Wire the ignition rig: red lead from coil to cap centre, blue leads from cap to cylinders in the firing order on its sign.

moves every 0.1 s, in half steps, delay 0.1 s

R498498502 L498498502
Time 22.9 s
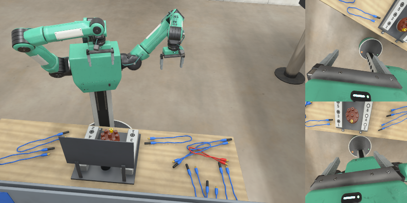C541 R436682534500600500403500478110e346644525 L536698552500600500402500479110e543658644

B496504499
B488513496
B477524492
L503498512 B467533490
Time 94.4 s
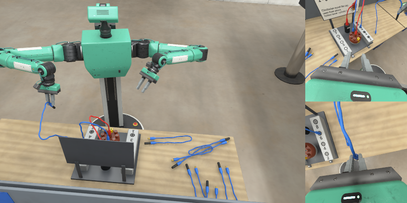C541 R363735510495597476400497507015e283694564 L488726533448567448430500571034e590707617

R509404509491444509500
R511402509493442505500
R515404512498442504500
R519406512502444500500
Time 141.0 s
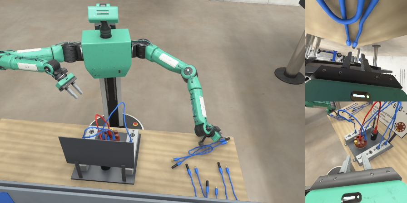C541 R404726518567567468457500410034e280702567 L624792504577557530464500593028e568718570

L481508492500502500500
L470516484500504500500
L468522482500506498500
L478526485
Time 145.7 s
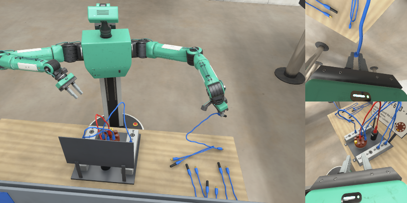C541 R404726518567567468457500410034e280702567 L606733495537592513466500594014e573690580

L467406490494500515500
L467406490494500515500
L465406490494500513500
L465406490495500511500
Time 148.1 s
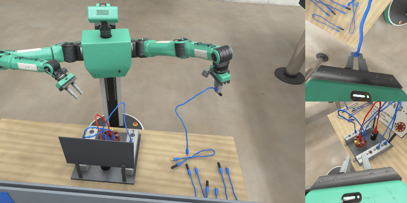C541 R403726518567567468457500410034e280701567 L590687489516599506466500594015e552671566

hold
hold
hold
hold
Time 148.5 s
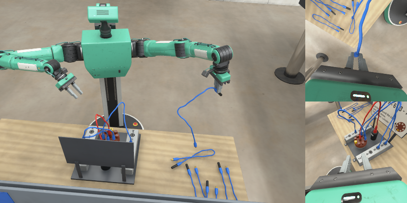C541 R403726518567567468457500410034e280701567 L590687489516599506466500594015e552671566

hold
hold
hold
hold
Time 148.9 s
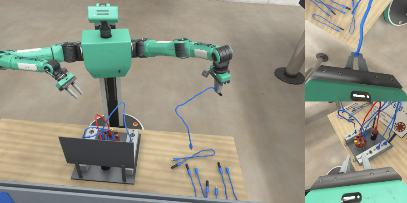C541 R403726518567567468457500410034e280701567 L590687489516599506466500594015e552671566

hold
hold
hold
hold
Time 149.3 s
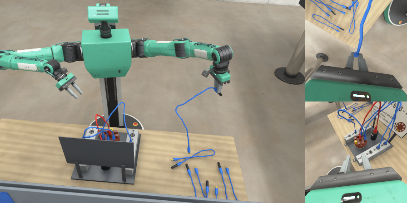C541 R403726518567567468457500410034e280701567 L590687489516599506466500594015e552671566

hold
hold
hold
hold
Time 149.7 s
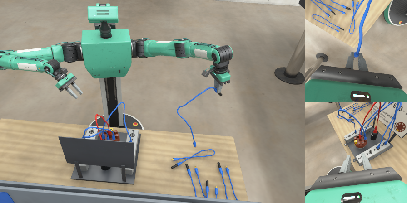C541 R403726518567567468457500410034e280701567 L590687489516599506466500594015e552671566

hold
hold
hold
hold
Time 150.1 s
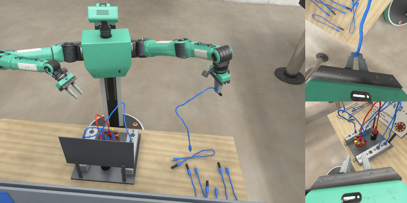C541 R403726518567567468457500410034e280701567 L590687489516599506466500594015e552671566

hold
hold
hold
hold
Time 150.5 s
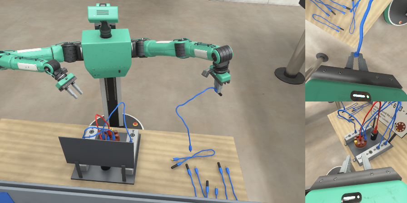C541 R403726518567567468457500410034e280701567 L590687489516599506466500594015e552671566

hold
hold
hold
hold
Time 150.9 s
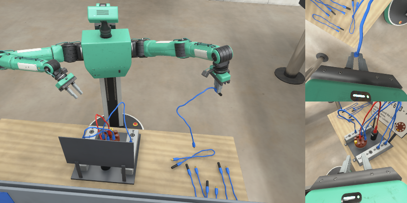C541 R403726518567567468457500410034e280701567 L590687489516599506466500594015e552671566

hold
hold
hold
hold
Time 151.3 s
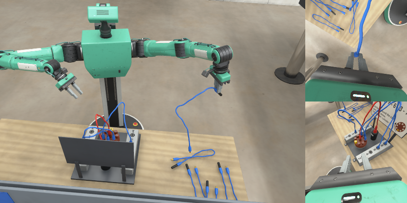C541 R403726518567567468457500410034e280701567 L590687489516599506466500594014e552671566

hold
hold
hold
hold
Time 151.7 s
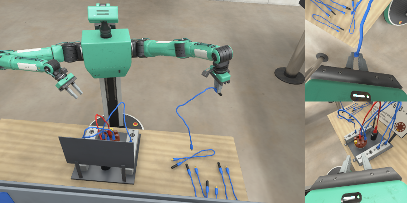C541 R403726518567567468457500410034e280701567 L590687489516599506466500594014e552671566

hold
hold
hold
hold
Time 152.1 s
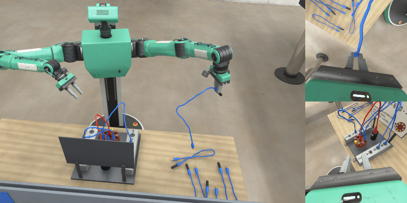C541 R403726518567567468457500410034e280701567 L590687489516599506466500594014e552671566

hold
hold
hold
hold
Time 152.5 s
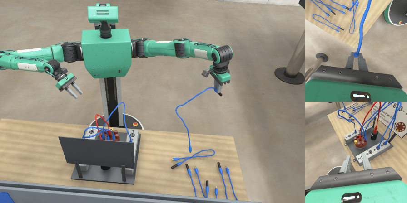C541 R403726518567567468457500410034e280701567 L590687489516599506466500594014e552671566

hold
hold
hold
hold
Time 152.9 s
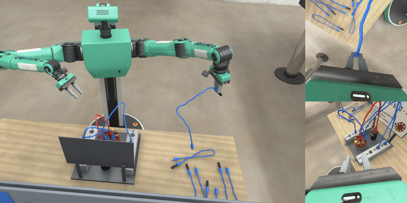C541 R403726518567567468457500410034e280701567 L590687489516599506466500594015e552671566

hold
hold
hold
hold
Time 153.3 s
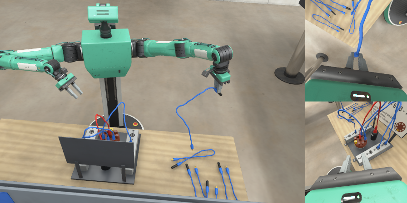C541 R403726518567567468457500410034e280701567 L590687489516599506466500594015e552671566

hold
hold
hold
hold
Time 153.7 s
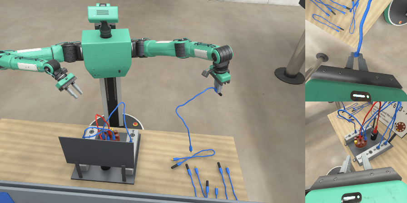C541 R403726518567567468457500410034e280701567 L590687489516599506466500594015e552671566

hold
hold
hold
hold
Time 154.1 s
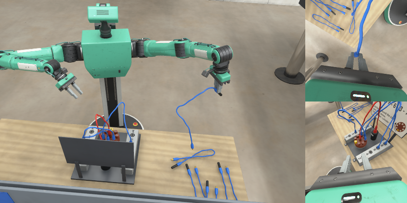C541 R403726518567567468457500410034e280701567 L590687489516599506466500594015e552671566

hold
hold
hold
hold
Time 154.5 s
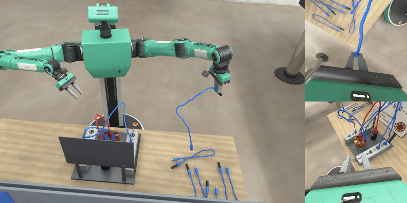C541 R403726518567567468457500410034e280701567 L590687489516599506466500594015e552671566

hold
L484494518498504502500e525496525
L468490532498508504500e548496550
L460486546497510506500e554500557
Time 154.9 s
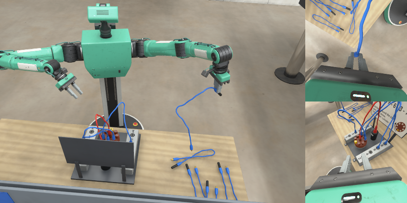C541 R403727518567567468457500410034e280702567 L589687489516599505467500594015e554670568

L454484547497510508500e542496551
L444484550497512510500e538490555
L433482554499514512500e533486560
L424478565499518512500e533486562
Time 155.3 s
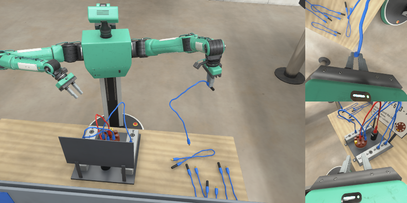C541 R404726518567567468457500410034e280702567 L578685500511599502476501597015e567668585

L416476575498520514500e531488564
L408474578498520514500e524488565
L402474577498520514500e512470564
L397474572498520514500e500454564
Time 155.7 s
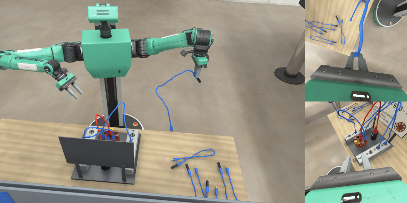C541 R404726519567567468457500410034e280702567 L562681513503600500488501599015e572666596

L395474570500518514500e496460554
L394476562500518514500e496478532
L393478554501516512500e496488514
L392480543501514510500e490484501
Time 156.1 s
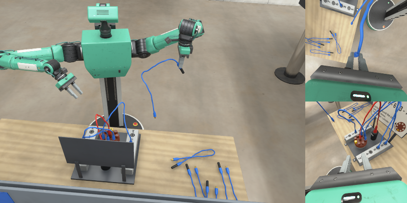C541 R403726519567567468457500410034e280702567 L541676527494600499501501600015e572659608

L389482535501514510500e483478492
L388482527501512508500e476474483
L385482518501508508500e469470474
L384484508501506506500e460466467
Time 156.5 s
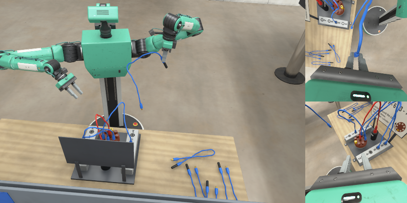C541 R404726518567567468457500410034e280702567 L519673534488599501511501599015e569655607

L387486501499506506500e454464462
L392488495500506504500e455472454
L398490494
L410492493500502504500
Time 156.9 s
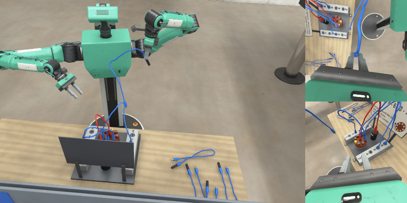C541 R403726518567567468457500410034e280701567 L492670534485599502515500599015e558646597

L420492494500502504500
L434492496e457480471
L442494497500502502500e461480475
L456494497e470486480
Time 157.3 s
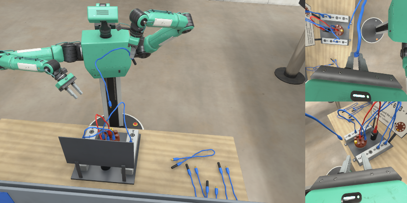C541 R403727518567567468457500410034e280702567 L477669533484599502516500599015e551643592

L466494498e476492483
L478496499500500502500e483496488
L488498503
L496498503
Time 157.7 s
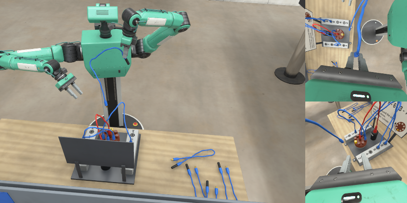C541 R403727518567567468457500410034e280702567 L469669532483599502517500599015e546641589

hold
hold
hold
hold
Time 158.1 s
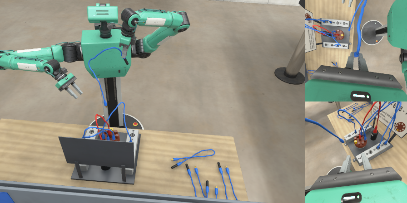C541 R403726518567567468457500410034e280702567 L468669532483598502517500599015e545640589

L504498502
L506498501
hold
hold
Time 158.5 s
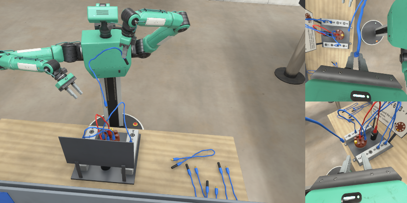C541 R403726518567567468457500410034e280702567 L469668531483598503517500599014e546641589

hold
hold
hold
R519508506496492500500
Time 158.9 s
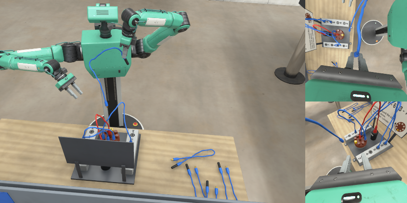C541 R403726518567567468457500410034e280702567 L469669531483598503517500599014e546641589

R539520509494486499500
R565534512490478497500
R581544516489472495500
R588548519487468494500e549506429
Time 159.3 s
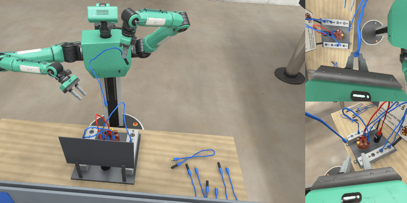C541 R411731519570565472465497406034e284702561 L469668531483599502517500599014e546641589

R586546518487468494500
R571536517491474493500
R549526512495482495500
R525514509496490498500
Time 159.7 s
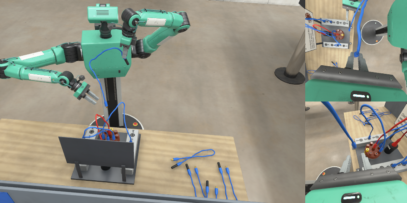C541 R428740522578560483486490402034e294704547 L469669531483598503517500599014e545641589

hold
hold
hold
R502498502
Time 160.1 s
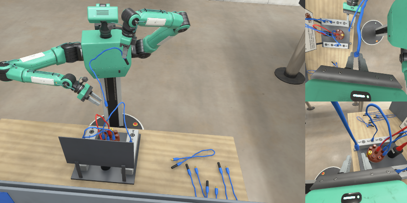C541 R431742523579559485490488401034e296705545 L469668531483598502517500599014e545641589

hold
hold
R506498501
R512498499500500498500
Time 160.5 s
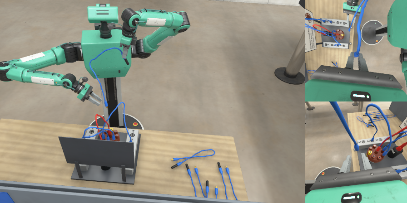C541 R431742523579559485490488401034e296705544 L469669531483598503517500599014e545641589

R523500497
R529500495498500498500
R531500496498500498500
R529500495498500496500
